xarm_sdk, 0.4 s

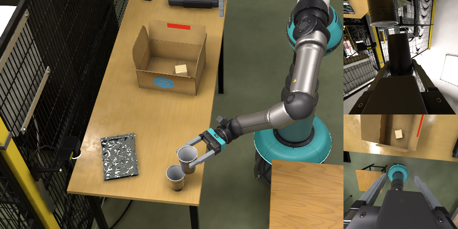R 338 -11 362, 0 0 -100, 0 -100 0, 80. L 405 577 196, 71 70 5, -70 71 0, 60. Camera 195 1522 1603, 16 -62 -77, -98 -15 -8
right.set_servo_cartesian([337.7, -10.7, 362.5, 180.0, 0.0, 0.0])
right.set_gripper_position(850)
left.set_servo_cartesian([404.6, 577.4, 195.8, -3.0, 86.9, 41.6])
left.set_gripper_position(640)

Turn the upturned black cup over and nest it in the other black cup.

left.set_servo_cartesian([443.1, 578.6, 183.1, -1.8, 86.9, 42.8])
left.set_gripper_position(627)
